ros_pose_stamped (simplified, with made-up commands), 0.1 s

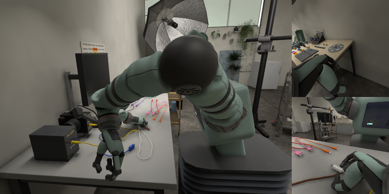R 431 -157 1, -4 -66 -75, -100 6 0, 14, tips 14 21 91, 14 58 92, 5 37 62. L 441 410 141, 28 41 -87, 82 -57 0, 13, tips 14 -22 90, 14 -57 92, 5 -37 62. Base. Camera 301 703 423, 10 -96 -27, -99 -10 -2
right_pose: {position: {x: 0.4314, y: -0.1566, z: 0.0013}, orientation: {x: 0.639, y: -0.682, z: 0.245, w: 0.259}}
right_gripper: {position: 0.0139}
right_thumb: {thumb_x: 0.0137, thumb_y: 0.0206, thumb_z: 0.0907}
right_index: {index_x: 0.0145, index_y: 0.0576, index_z: 0.0919}
right_middle: {middle_x: 0.0053, middle_y: 0.0367, middle_z: 0.0622}
left_pose: {position: {x: 0.4406, y: 0.4102, z: 0.1415}, orientation: {x: -0.856, y: -0.448, z: -0.229, w: 0.119}}
left_gripper: {position: 0.0125}
left_thumb: {thumb_x: 0.0142, thumb_y: -0.0216, thumb_z: 0.0905}
left_index: {index_x: 0.0142, index_y: -0.0568, index_z: 0.0916}
left_middle: {middle_x: 0.0053, middle_y: -0.0367, middle_z: 0.0622}
base: {forward: 0.0000, left: 0.0000, turn_left: 0.000}

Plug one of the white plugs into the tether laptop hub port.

right_pose: {position: {x: 0.4313, y: -0.1567, z: 0.0011}, orientation: {x: 0.638, y: -0.682, z: 0.246, w: 0.260}}
right_gripper: {position: 0.0091}
right_thumb: {thumb_x: 0.0147, thumb_y: 0.0246, thumb_z: 0.0907}
right_index: {index_x: 0.0145, index_y: 0.0536, index_z: 0.0919}
right_middle: {middle_x: 0.0052, middle_y: 0.0370, middle_z: 0.0632}
left_pose: {position: {x: 0.4406, y: 0.4103, z: 0.1415}, orientation: {x: -0.856, y: -0.448, z: -0.229, w: 0.119}}
left_gripper: {position: 0.0130}
left_thumb: {thumb_x: 0.0143, thumb_y: -0.0217, thumb_z: 0.0905}
left_index: {index_x: 0.0139, index_y: -0.0565, index_z: 0.0915}
left_middle: {middle_x: 0.0052, middle_y: -0.0369, middle_z: 0.0624}
base: {forward: 0.0000, left: 0.0002, turn_left: 0.000}
